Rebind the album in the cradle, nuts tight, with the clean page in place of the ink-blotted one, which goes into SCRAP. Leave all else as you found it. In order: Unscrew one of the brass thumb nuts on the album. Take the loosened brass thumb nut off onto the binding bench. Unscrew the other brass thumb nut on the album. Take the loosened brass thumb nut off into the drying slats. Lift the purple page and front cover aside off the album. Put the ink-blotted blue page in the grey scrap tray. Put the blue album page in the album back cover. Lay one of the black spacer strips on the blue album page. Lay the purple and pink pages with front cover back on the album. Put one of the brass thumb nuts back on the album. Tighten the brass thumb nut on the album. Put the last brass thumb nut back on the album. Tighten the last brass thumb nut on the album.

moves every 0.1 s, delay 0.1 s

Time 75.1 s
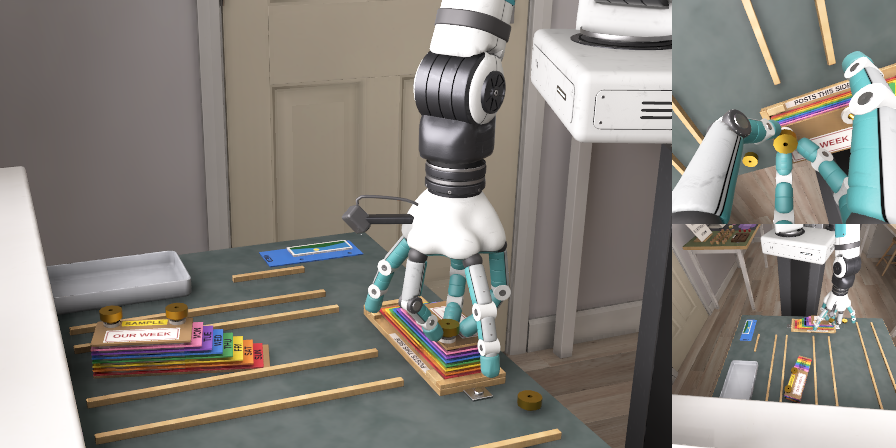C519 R531604480500600500584500555025t500481644i589471645m514517645r489516644l411471645e559449514

R501499500500550500500t500497501i511497494m501502501r498503501l489497494
R500499500500550500500t500496502i516495491m500501501r498503502l484495491
R500499501500550500500i518494488m500501501r498503502
R501499501500551501500t500497501i512496491l489496492
R501499501500551501500i508497493l491497492
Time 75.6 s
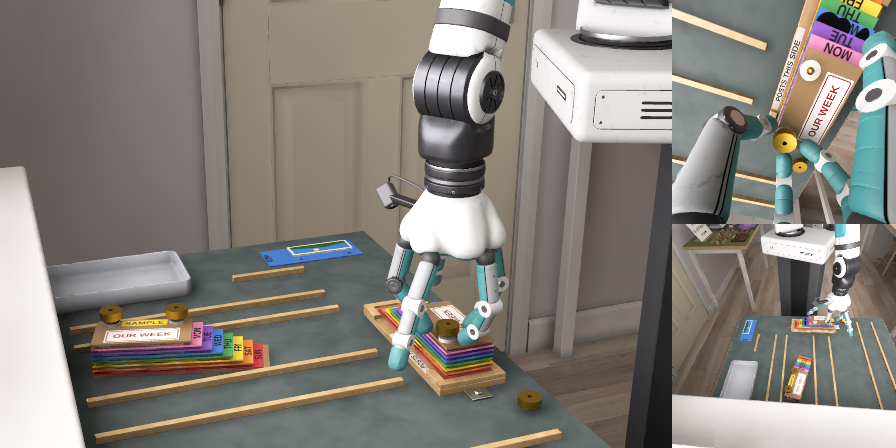C519 R531604480500600500593500464034t500475646i606466635m515520646r486520646l396466637e559449514

R501499501500551500500i505498496r499501500l493498494
R500499501500551500500i503499497
R500499501500550500500l497499498
R501499501500550500500i501500499
R501499501500551500500
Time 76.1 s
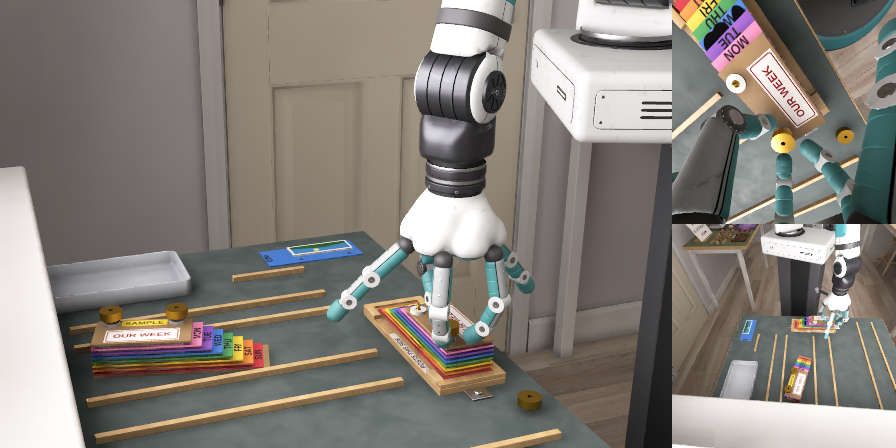C519 R531604480500600500523500403036t500474646i612464630m515521647r485521646l387463629e559449514

R501499500500551500500
R500499500500550500500
R500499501500550500500
R501499501500551500500
R501499501500551500500
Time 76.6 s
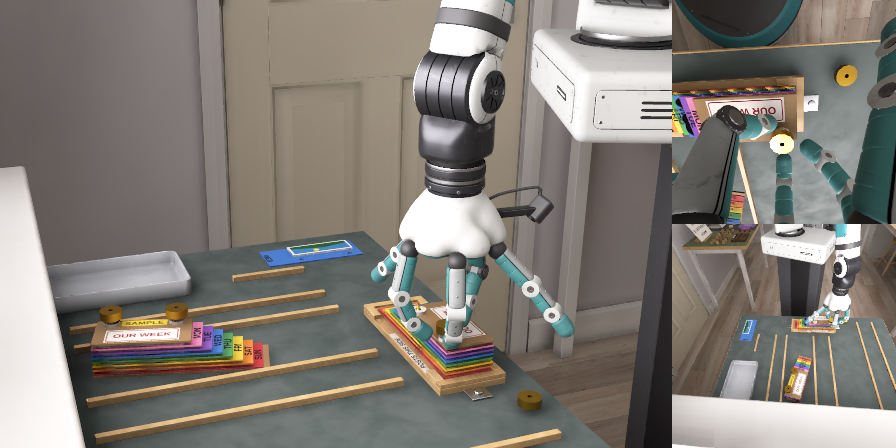C519 R531604480500600501432501427036t500474646i613464629m515521647r485521646l387463629e559449514

R500499501500551501500
R500499501500551501500
R501499501499550500500
R501499501499550500500
R501499501500551500500
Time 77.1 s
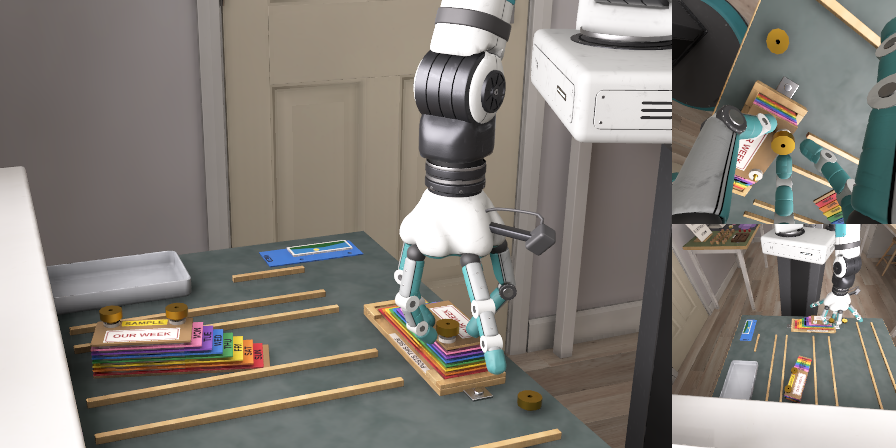C519 R531604480500600500401500515036t500474646i613464629m515521647r485521646l387463629e559449514

R501499501500551500500
R500499500500550500500
R500499501500550500500
R501499501500551500500
R501499501500551500500
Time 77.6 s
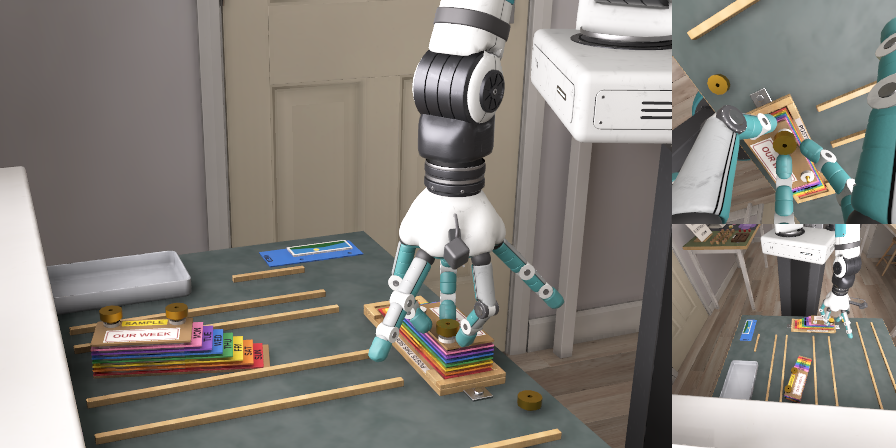C519 R531604480500600500457500590036t500474646i613464629m515521647r485521646l387463629e559449514

R500499501500550500500t500503500m498497500r502498500
R500499501500550500500t500504500m497496500r503496500
R501499501500544501500t500504500m497496500
R501499501500525501500t500504500m497496500r503496500
R501499500500507500500t500504500m497497500r503496500
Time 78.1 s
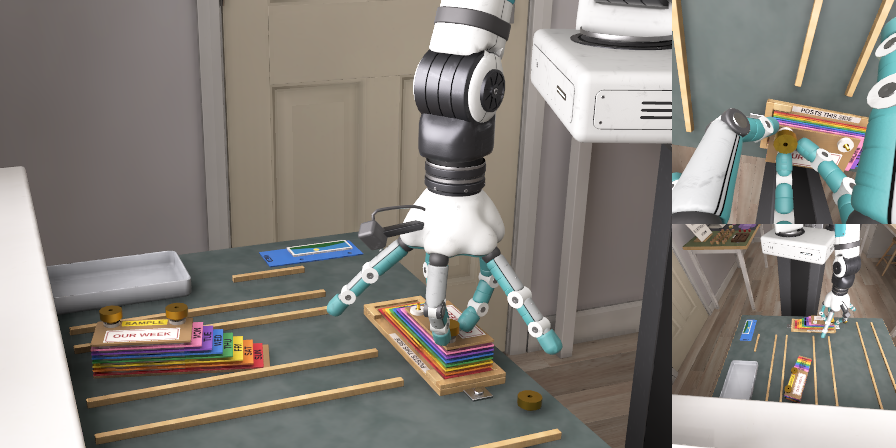C519 R531604480500600500542500591027t500478646i613464629m513517647r487518646l387463629e559449514

Rt500501500m498499499r500499500
Rt500505497i497501503m495494496r503496497l502501502
R500500501500493500500t500507496i494502505m495493495r504494496l506502505
R500499501500474500500t500504497i494502505m496495497r503497497l506502506
R501499501500457500500t500507496i494502505m495493496r504495497l506502505
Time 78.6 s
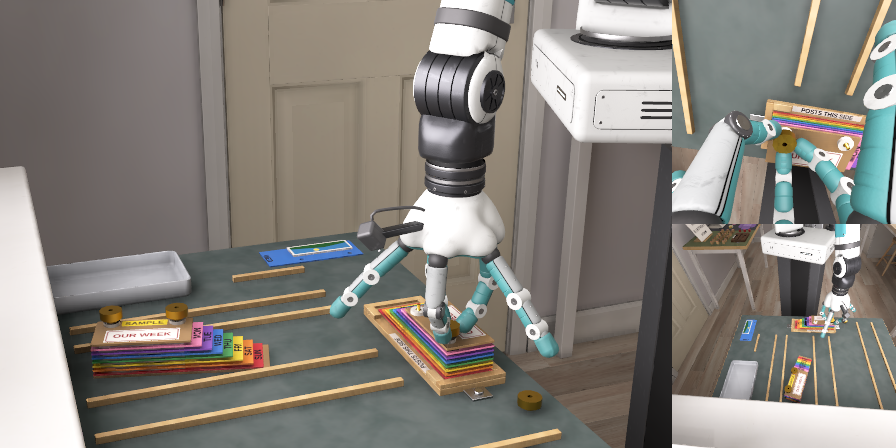C519 R531604480500600500535500594021t500482645i609465633m510515646r489514645l391465632e559449514

R501499501500451500500t500513493i494502505m493489493r507492494l506502505
R501499501500450500500t500515491i494502505m493487492r508490493l506502505
R500498501499449500500t500517490i494502504m492485490r509489492l506502504
R500498501499449500500t500518488i494502504m491483489r510488491l505501503
R501499501500450500500i494502504l503501502
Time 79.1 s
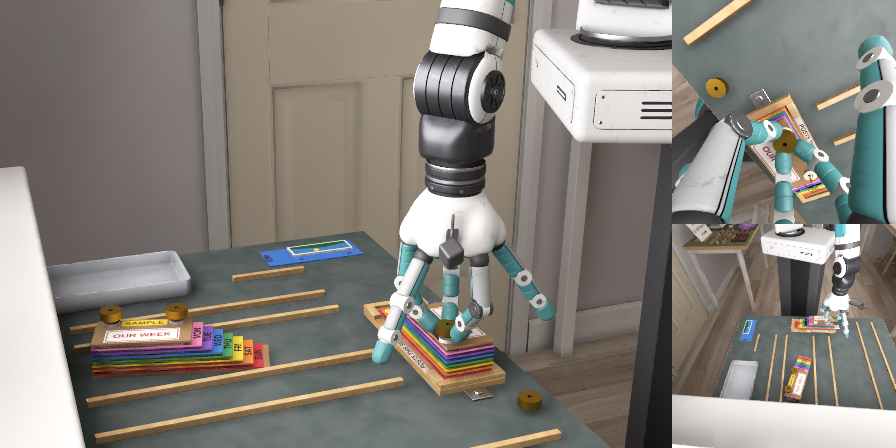C519 R531604480500600500445500583018t500483644i600468640m509515645r490513644l400468640e559449514

R501499500500450500500i494502504l505501503
R501499500500450500500
R500499500500449500500
R501499500500449500500i499500500m492482489l502501501
R501498500500450500500
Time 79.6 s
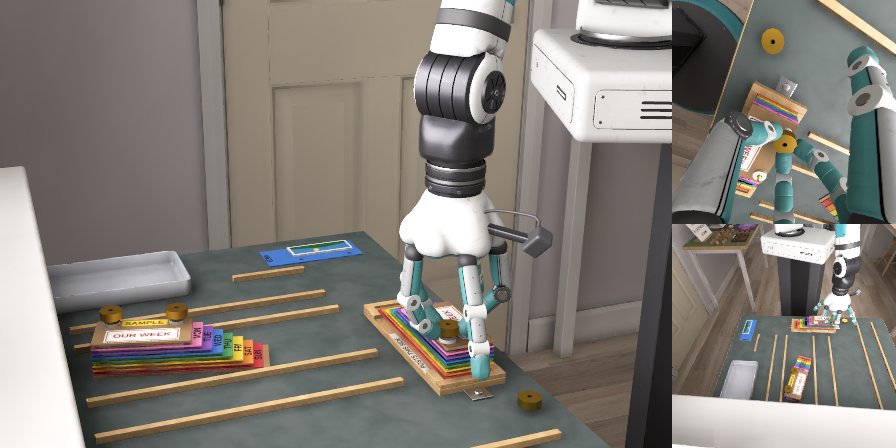C519 R531604480500600500400500501018t500483644i593470644m509515645r490513644l405469643e559449514

R501498501500450500500l502501501
R501499501500449500500i498501501l502501501
R501499501500449500500
R501499500500450500500
R501499501500450500500i498501501m493481488l502501501
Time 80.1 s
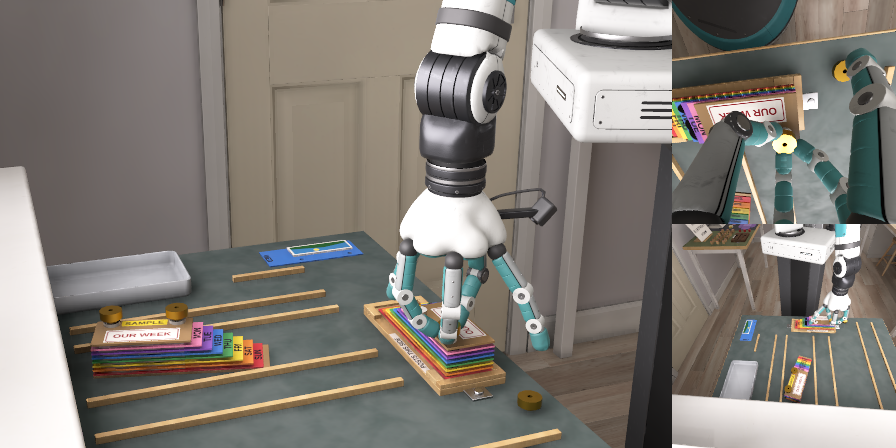C519 R531604480499600500442500418018t500483644i592470644m509515645r490513644l408470644e559449514

R501499501500449500500
R501499501500449500500
R501499501500450500500
R501499501501450500500
R501499501501449500500
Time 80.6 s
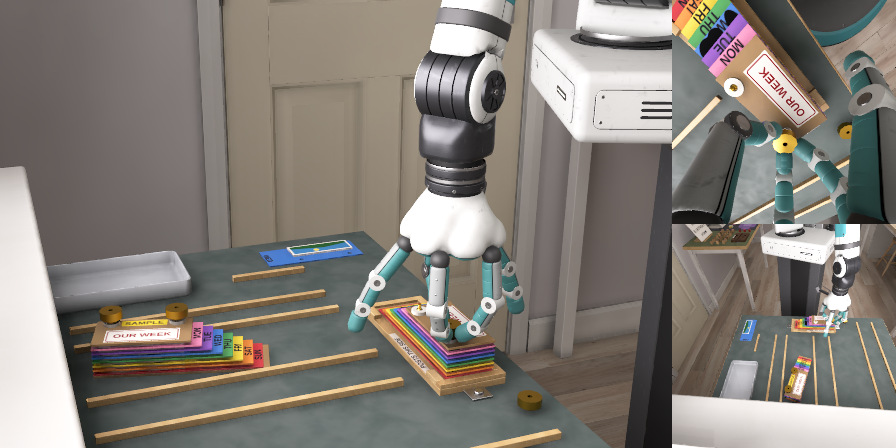C519 R531604480500600500535500406018t500483644i590471645m510514645r491513644l409471645e559449514

R501499501500449500500
R501499501500450500500
R501499502500450500500
R501499501500449500500
R501499501500449500500i499500500r508489492l501500500
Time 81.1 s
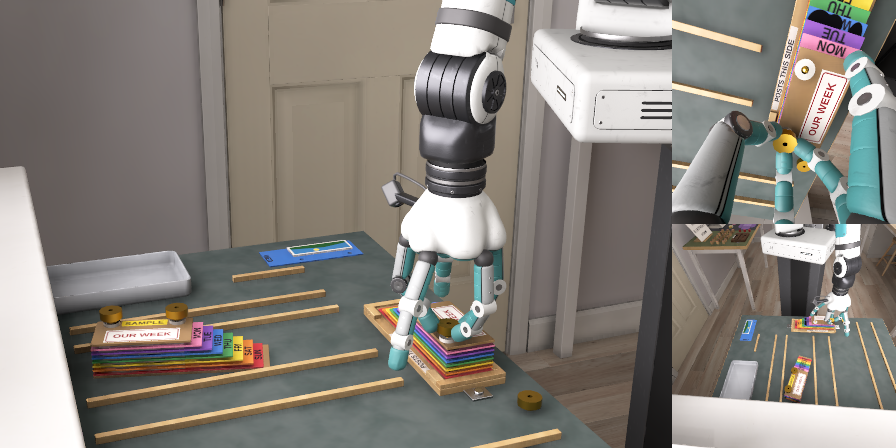C519 R531604480500600500597500476018t500483644i590471645m510514645r491513644l409471645e559449514

R501499501499450500500
R501499501499450500500
R500499501500457500500t500511494m495488494r505493496
R500499501500476500500t500502499m499498499r501499499
R500499501500492500500t500499500m500501500r500501500
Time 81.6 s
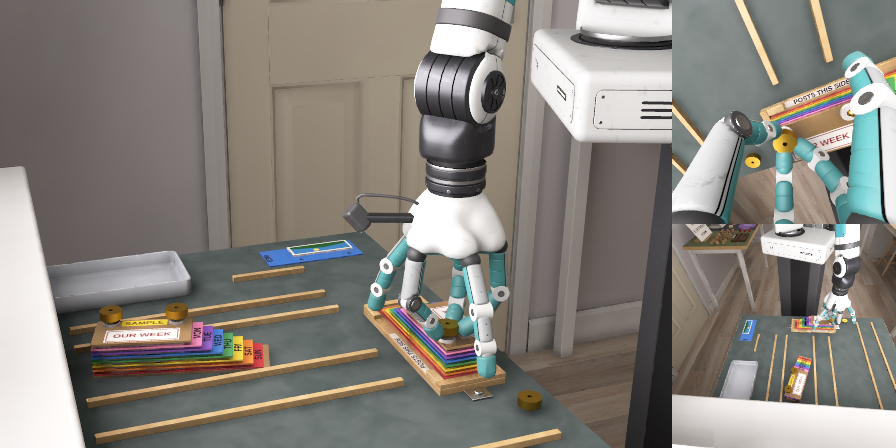C519 R531604480500600500581500559019t500482644i589471645m511514646r491513644l410471645e559449514

hold
Rt500500499m501500499r500500499
Rt500499499r500500499
R501499500500508500500t500497500m502502500r498502500
R501499500500528500500t500497500m503502500r498503500
R500499501500544500500t500499500m502502500r499502500
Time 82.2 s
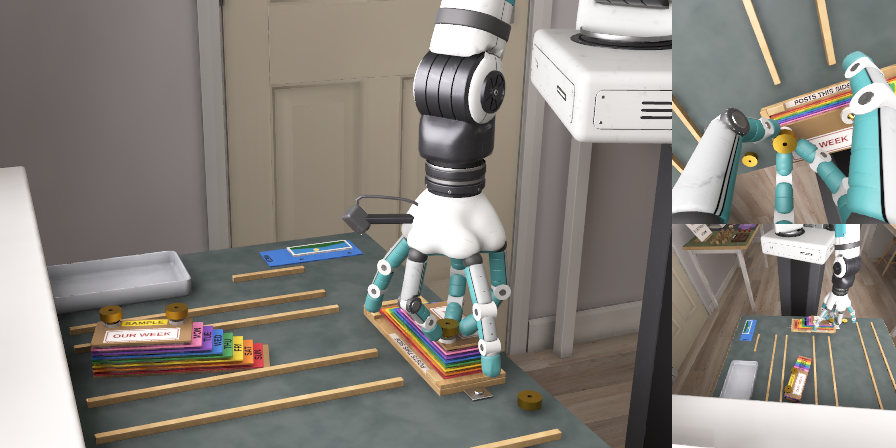C519 R531604480500600500582500557024t500479644i589471645m512517645r489515644l410471645e559449514

R500499501500550500500t500499501i511496494m502503501r498503501l489497494
R501499501500551501500t500498502i516495491r498503502l487496492
R501499501500550501500t500497502i515495490r497503502l487496492
R501499501500550500500i512496491l488496492
R501499501500551500500t500498500i509497493m501501500l491497493
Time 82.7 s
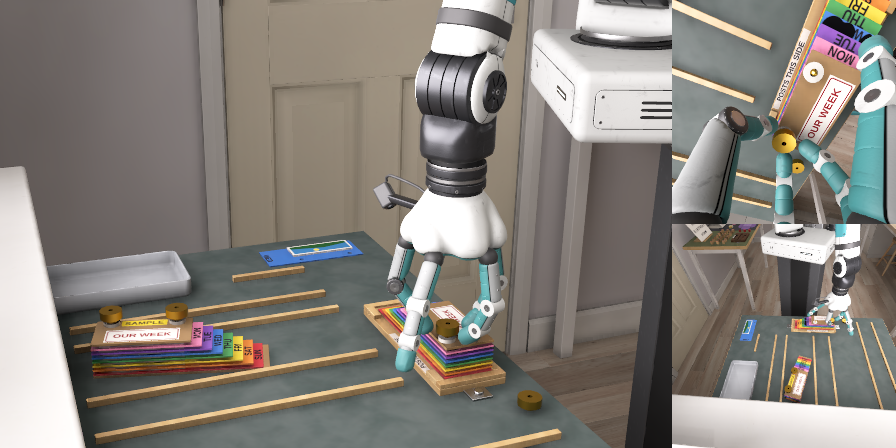C519 R531604480500600500595500470032t500476646i603467637m514520646r486520646l399467638e559449514

R500499501500551500500t500499500i506498495l493497494
R500499501500551500500i503499497
R501499501500551500500
R501499500500550500500l499500499
R501499500500550500500r500501500
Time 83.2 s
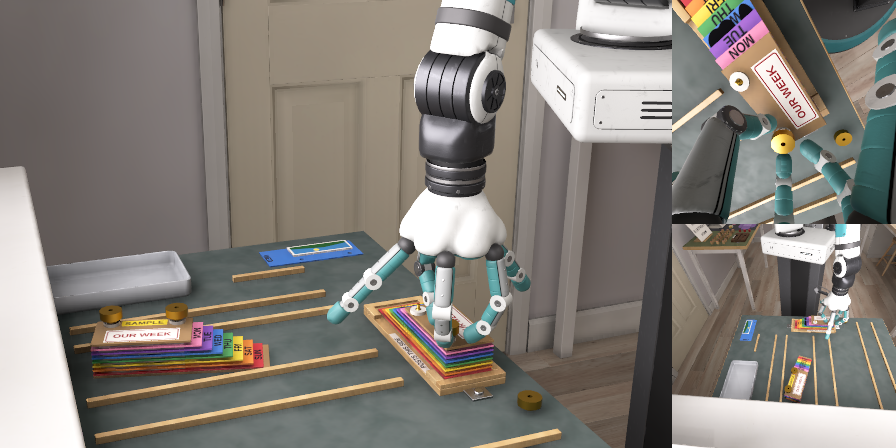C519 R531604480500600500528500404035t500474646i612464630m515521646r485520646l388463630e559449514

R500499501500551500500
R500499501500551500500
R501499501500550501500
R501499501500550501500
R501499501499551500500
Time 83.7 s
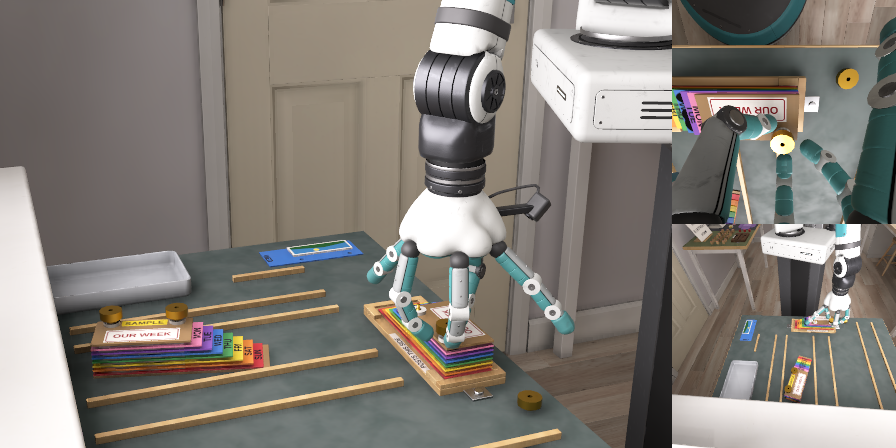C519 R531604480500600501436500423036t500474646i612464629m515521646r485521646l387463629e559449514

R500499501499551500500
R500499501500550500500
R501499501500550500500
R501499501500551500500
R500499500500551500500
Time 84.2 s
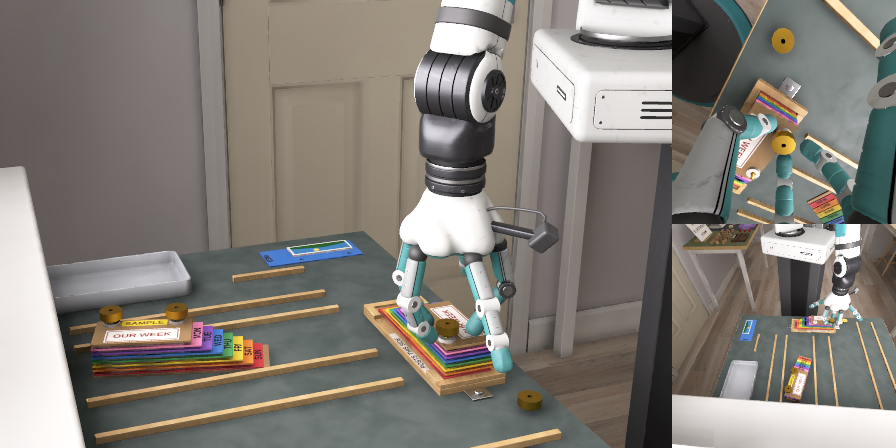C519 R531604480500600500400500509036t500474646i612464629m515521646r485521646l387463629e559449514

R500499500500551500500
R501499501500550500500
R501499501500550500500
R501499501500551500500
R500499501500551501500
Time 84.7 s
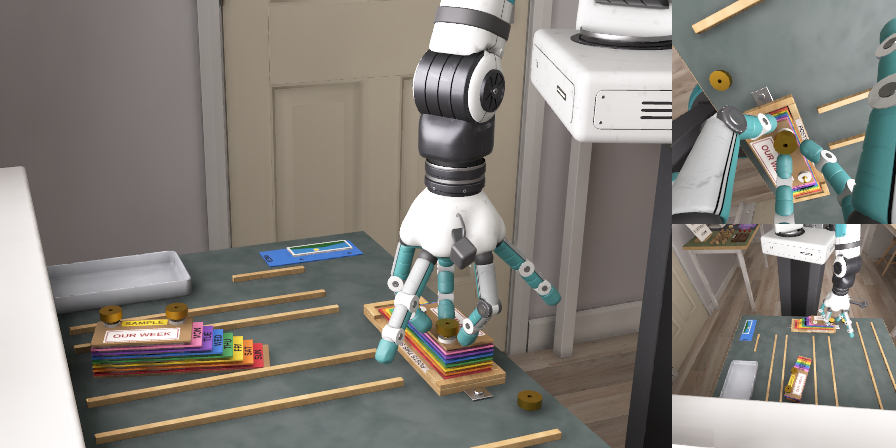C519 R531603480501600500452500588036t500474646i612464629m515521646r485521646l387463629e559449514

R500499501500550501500t500504500m498497500r502497500
R501499501500550500500r502496500
R501499501500541500500t500505500m497497500r502496500
R501499501500520500500t500505500m497496500r503496500
R501499501500505500500r503496500
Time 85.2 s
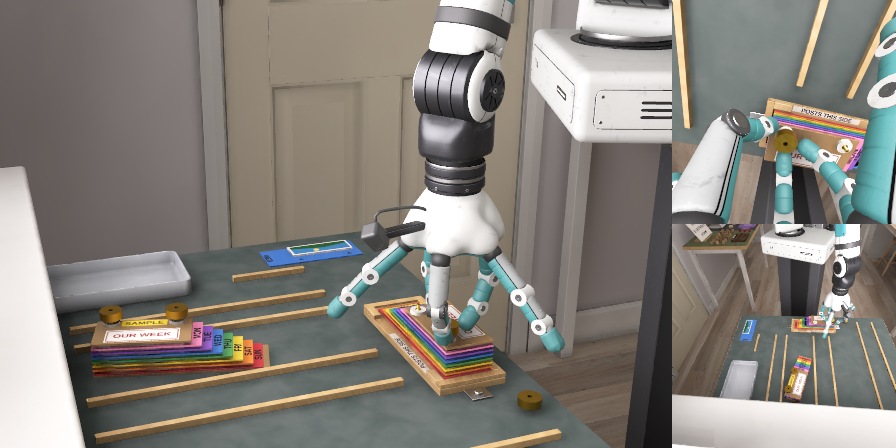C519 R531603480500600500540500591028t500478646i612464629m513518646r487518646l387463629e559449514

Rt500502499m499499499r501499499
Rt500507496i497501503m496495497r504495497l503501503
R500499501500490500500i494502505m497496497r503496497l506502505
R500499501499470500500i494502505m497495497r503496497l506502505
R501499500499455500500t500510495i494502505m495492496r505493496l506502505
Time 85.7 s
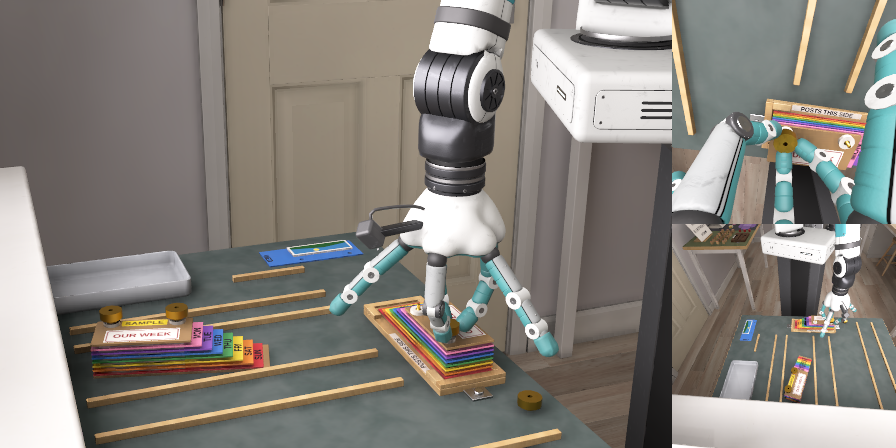C519 R531603480501600500539499592020t500483646i610464632m511516646r489514646l390464632e559449514

R501499500500450500500t500512494i494502505m494490495r507492495l506502505
R500499501500449500500t500515491i494502504m492488493r509489493l506502505
R500499501500449500500t500516490i494502504m491487491r509488491l506502504
R501499501499450500500i494502504r509489492l506502504
R501499501499450500500t500515491i493502504m491488492
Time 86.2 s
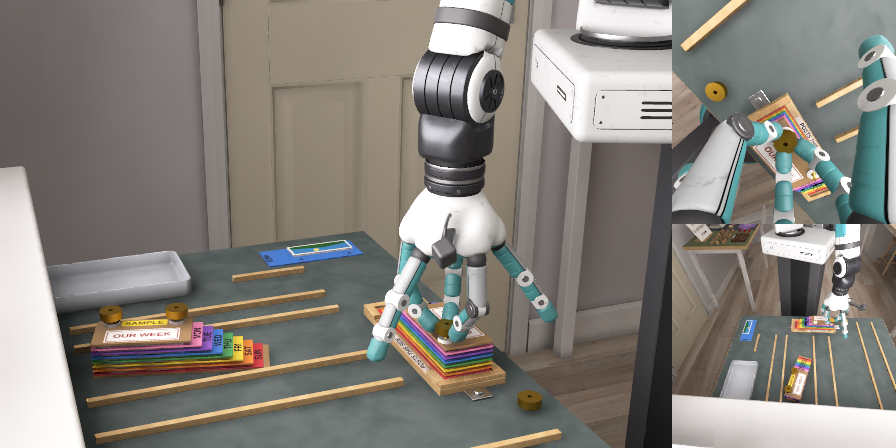C519 R531604480500600501450500586018t500484645i600467639m511515646r490514645l399467639e559449514

R500499501500449500500i493502504m492488492l505501503
R500499501500449500500i494502503
R501499500500450500500i495502503
R501499500500450500500
R501499500500449500500
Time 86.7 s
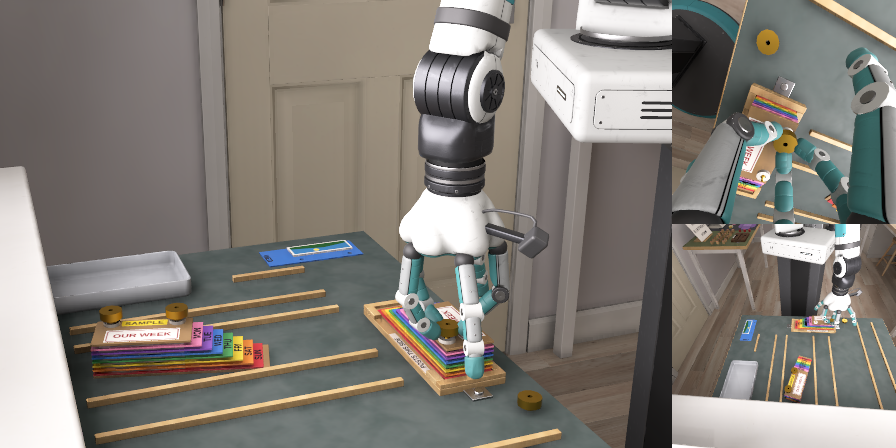C519 R531604480500600500400500508018t500484645i591470644m511515645r490513645l405469643e559449514

R501499501500449500500
R501499501500450500500
R501499501500450500500
R502499500500449500500
R502499500500449500500
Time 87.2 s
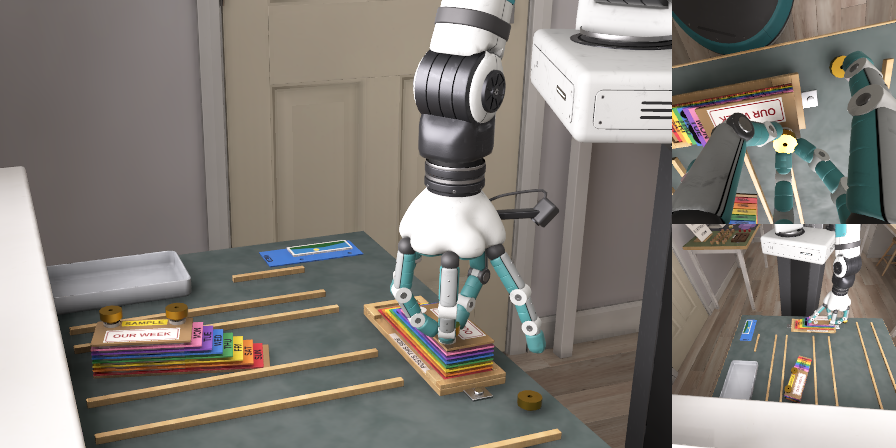C519 R531604480500600500437500422018t500484645i589471645m511515645r490513645l406469643e559449514

R502499501500450500500
R502499501500450500500
R502499501500449500500
R501499501500449500500
R501499501500450500500
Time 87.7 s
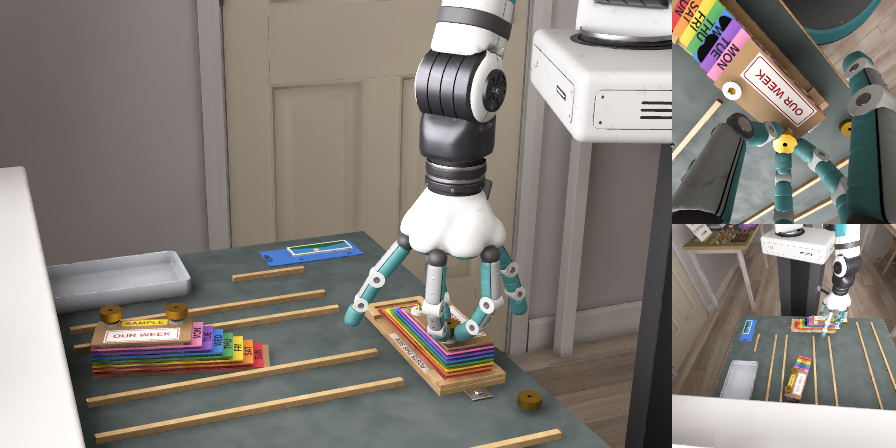C519 R531603480499600500529500404018t500484645i589471645m510515645r490513645l406469643e559449514

R501499501500450500500
R502499501500449500500r510490492l501501501
R501499501500449500500
R501499501500450500500
R501500502500450500500m491489492l499500499
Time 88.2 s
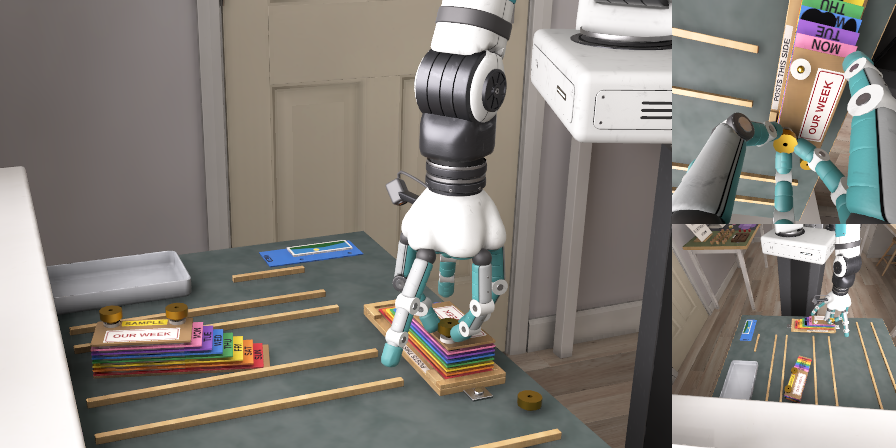C519 R531603479500600500596500470018t500484645i589471645m511515645r490514645l406469644e559449514

R501499502500449500500
R501499502500449500500
R501499501500461500500t500508496m495494497r505495497l500499500
R501499501500480500500t500499500m500499500r500499500l501500501
Rm501500500r500501500
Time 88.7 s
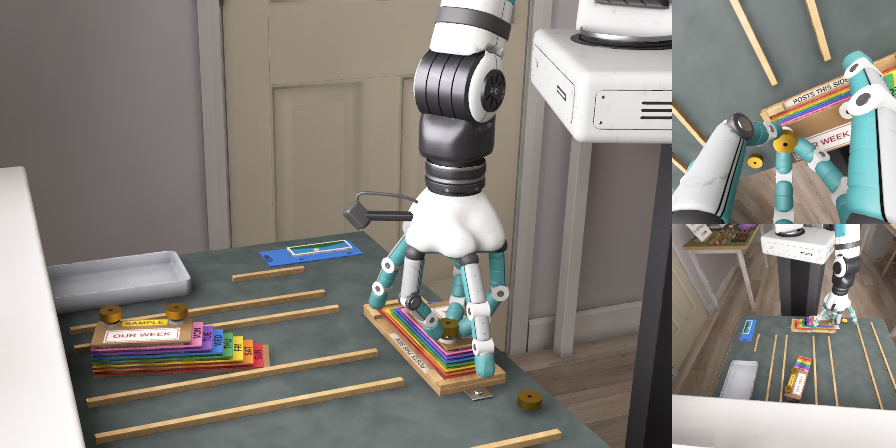C519 R531603480500600500583500556019t500483645i589471645m511515645r490514645l405469643e559449514

R500500501500499500500r500501500
Rt500500499m500501499r500501499
Rm501501499r500501499
R501499501500512500500t500496500m503504500r498504500
R501499501500533500500t500495500r498504500
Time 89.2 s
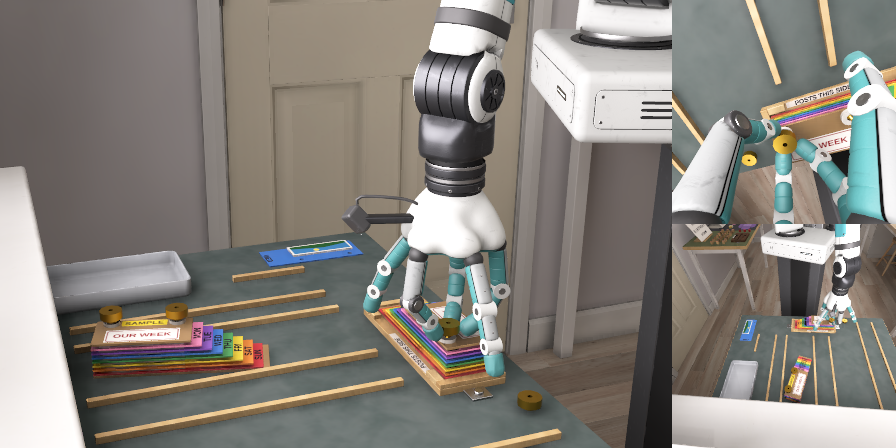C519 R531604480500600500579500561023t500481645i589471645m512516645r488515645l406469644e559449514

R501499501500546500500i504499498l496499498
R500499500500550501500t500497501i513496492r498502501l491497494
R500499500500551501500t500498501i516494489m501501501r498502501l492497494
R501499501500551500500t500498501i516494489l489497491
R501499501500550500500i512496491l489497492
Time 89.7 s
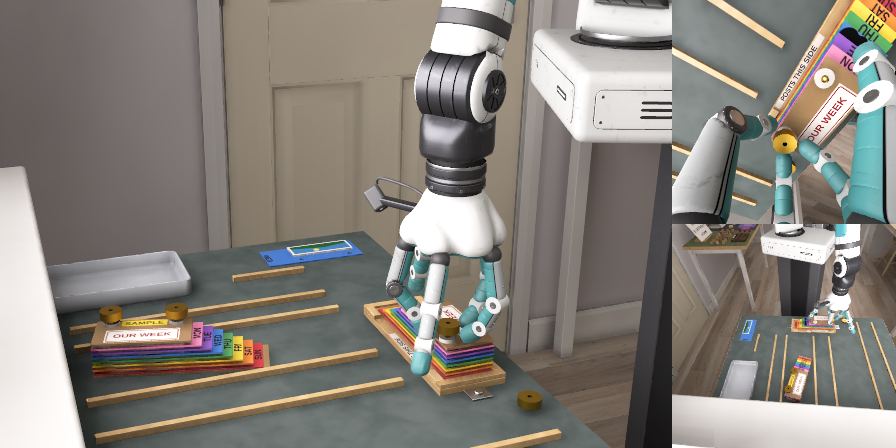C519 R531604480500600500599500484033t500475646i600468639m515520646r486519646l401468640e559449514

R501499501500550500500m500501500r499501501
R501499501500551500500i503499497l495498495
R500499501500551500500l495498495
R500499500500551500500i502499498
R501499500500551500500i503499497
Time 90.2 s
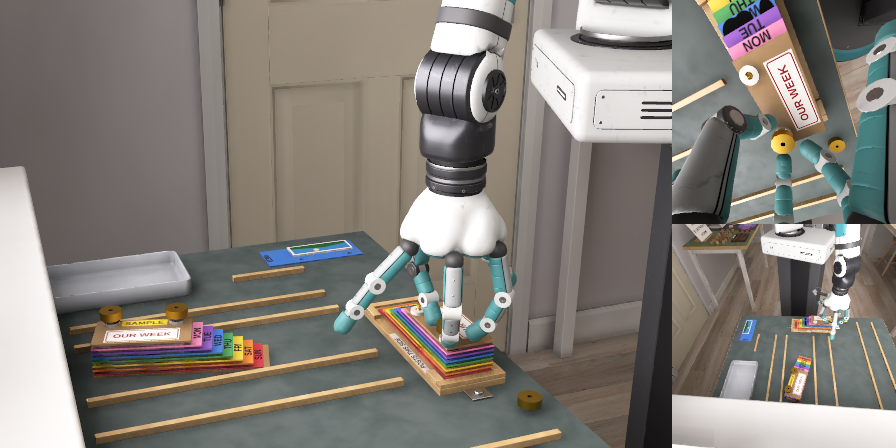C519 R531603480500600500543500410036t500474646i611464631m515521646r484521647l391465632e559449514

R501499501500550500500
R500499501500550501500i502500498
R500499501500551501500
R501499501500551500500
R501499501500550500500i503499497
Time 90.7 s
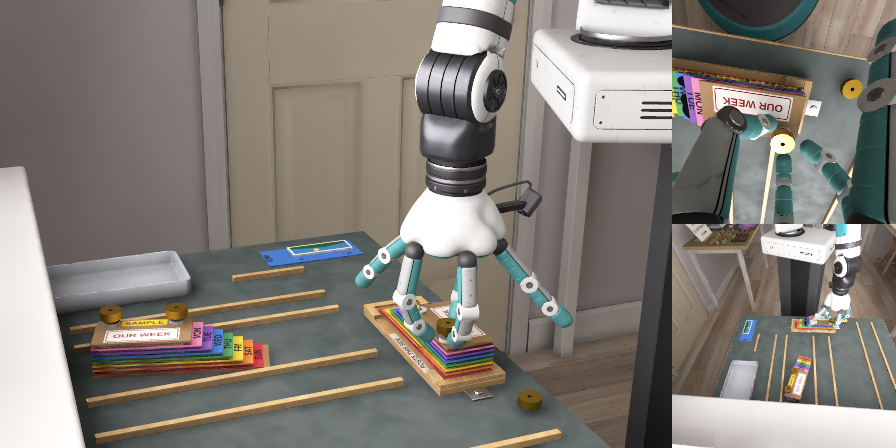C519 R531603480500600501449500414036t500474646i611464631m515521646r484521647l388464629e559449514

R500499501500550500500
R500499501499551500500
R501499501499551500500i502499498
R501499501500550500500
R501499501500550500500
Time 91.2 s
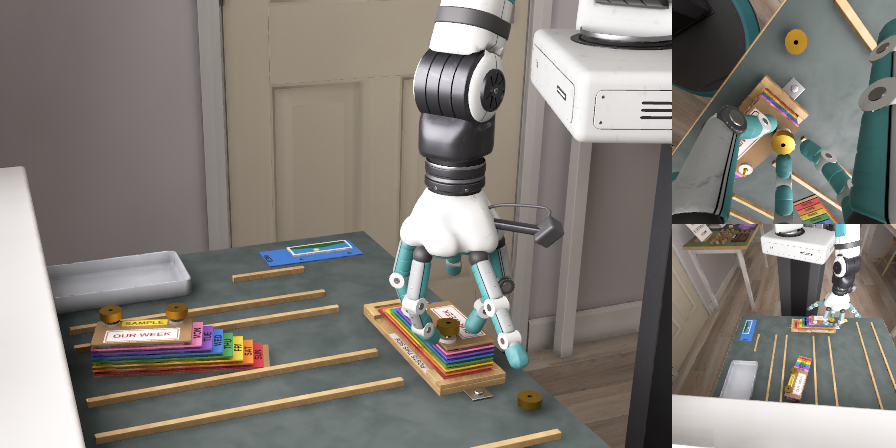C519 R531603480500600500400500494036t500474646i612464630m515521646r484521647l388464629e559449514

R500499500500551500500i500500499
R500499501500551500500
R501499501500550500500
R501499501500550500500i502499498
R501499501500551500500i502499498
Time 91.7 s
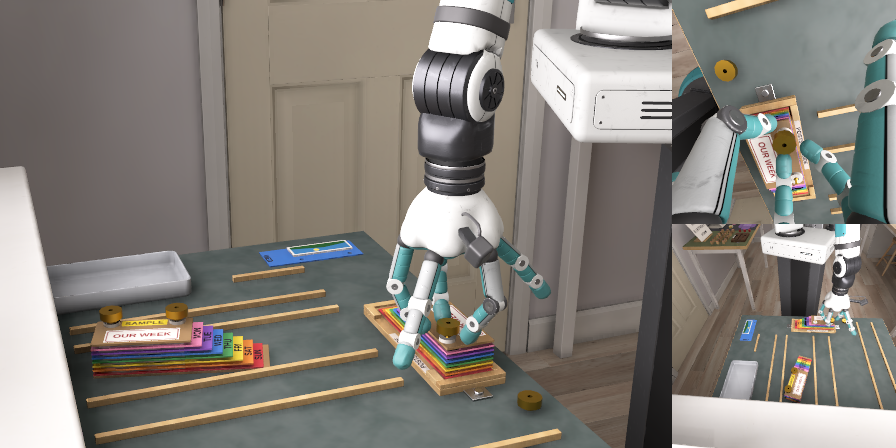C519 R531603480501600500439500579036t500474646i610464632m515521646r484521647l388464629e559449514

R500499501500551501500t500501500i503499497m500499500r501499500
R500499501500550501500t500504500i503499497m498496500r503496500
R501499501500550500500t500505500
R501499501500537500500t500505500m497496500r503496500
R501499500500516500500t500505500m497496500r503496500
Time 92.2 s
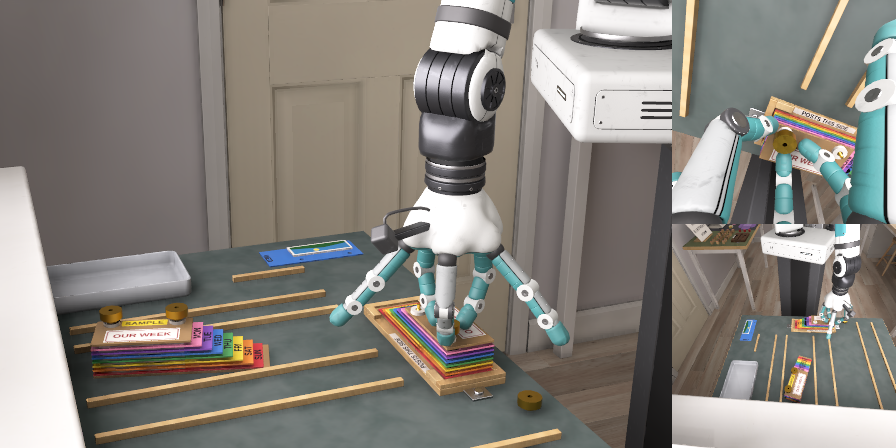C519 R531603480500600500531500595029t500478646i610464632m514519646r486518647l388464629e559449514

Rt500502500m498498500r501499500
R500499501500500500500t500506497i502500498m496496497r504495497l501500501
Rt500508495i498501502m495493495r505493495l505502504
R501500501500487500500t500503498i495502505m497497498r502497498l506502505
R501499501500466500500t500505497i494502505m496495497r503496497l506502505
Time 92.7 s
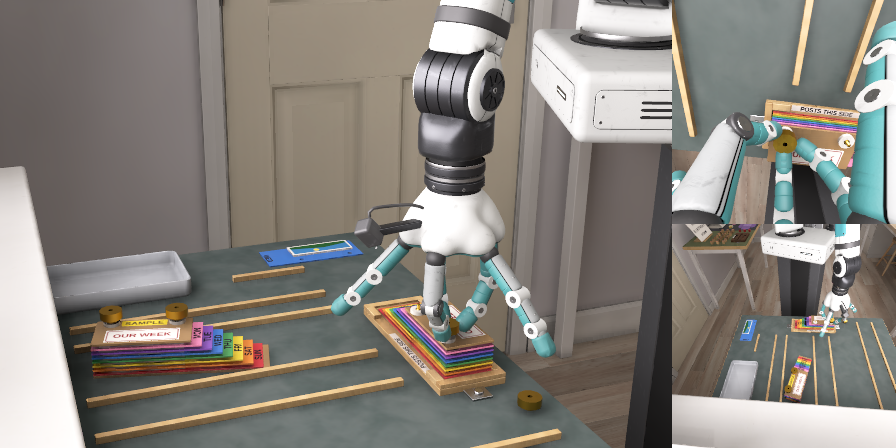C519 R531603480500600500542500591020t500483645i608465633m512516646r489514646l391464632e559449514

R501498500500453500500t500510495i494502504m495492496r506494496l506502505
R501499500499450500500t500513493i495501503m493489494r508491494l506502504
R500499501499449500500t500515491i495501503m492488492r510490492l506502504
R500499501500449500500t500515490i493502504m491487491r511489491l506502504
R501499501500450500500t500515491m492487492r510489492l507502504
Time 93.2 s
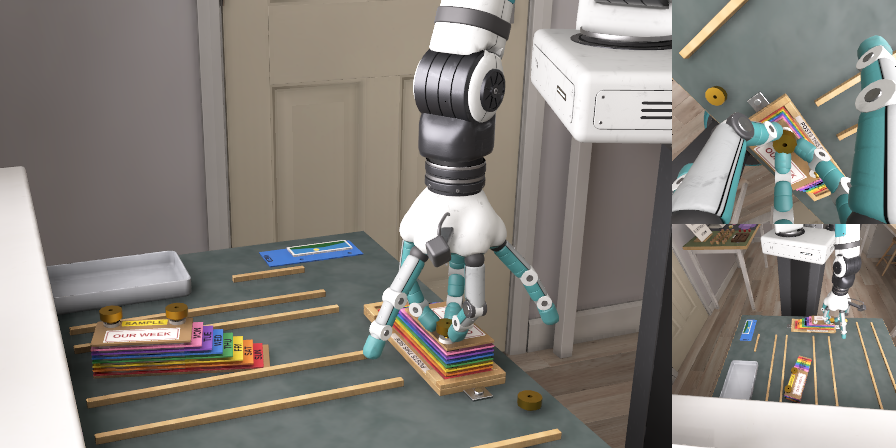C519 R531603480500600500455500589018t500484645i600467639m511515645r489513645l400467639e559449514

R501499501500450500500i493502504l507502504
R500498501500449500500i494502503r511489492l506502503
R500498501500449500500l505502503
R501499501500450500500
R501499501500450500500
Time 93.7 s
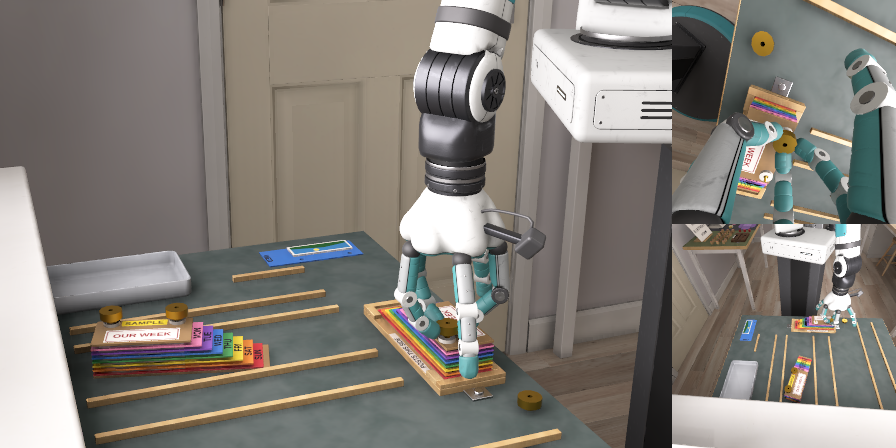C519 R531603480500600500401500513018t500484645i591470644m511515645r489513645l409470644e559449514

R501499501500449500500
R501499500500449500500i499501501m492488492r510490492l502500501
R501499500500450500500
R501499501500450500500
R501499501500449500500
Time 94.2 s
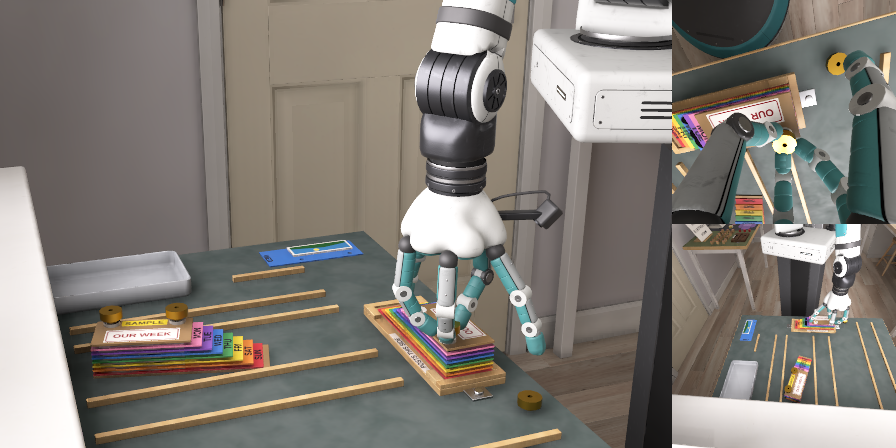C519 R531603480500600500433500426018t500484645i590471645m511515645r489513645l411471645e559449514

R501499500500449500500
R501499501500450500500
R501499501500450500500
R501499501500449500500
R501499501500449500500
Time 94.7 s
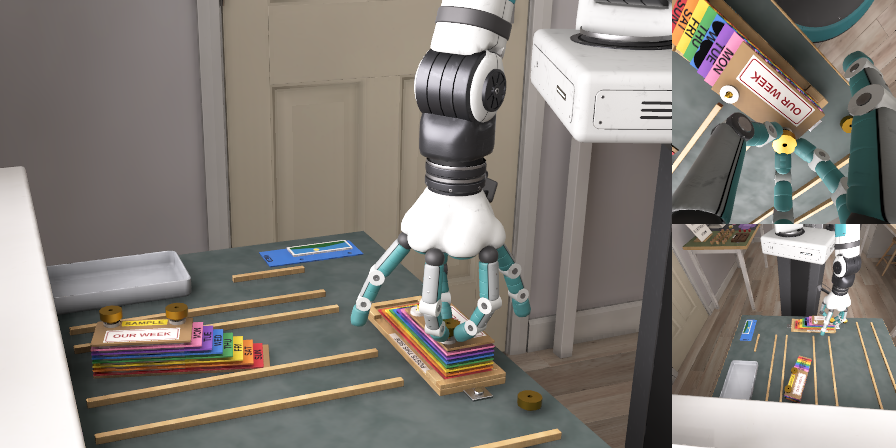C519 R531603480500600500523500403018t500484645i590471645m511515645r489513645l411471645e559449514

R502499501500450500500
R502499501500450500500
R501499501500449500500r511491492
R501499501500449500500
R501499501500450500500
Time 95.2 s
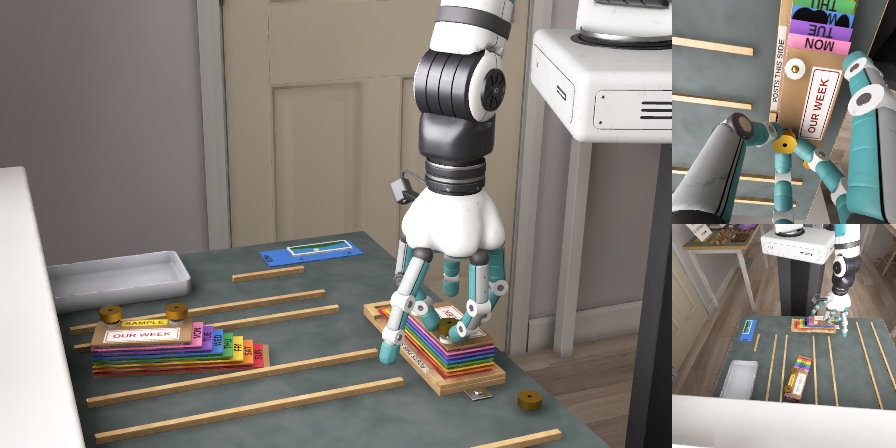C519 R531603480500600500594500465018t500484645i590471645m511515645r489513645l411471645e559449514

R501499501500450500500
R501499501500449500500
R501499501500450500500t500513492m493489493r510491493
R501499501500464500500t500506497m497495497r505496497
R501499501500484500500t500499500m499500500r499500500
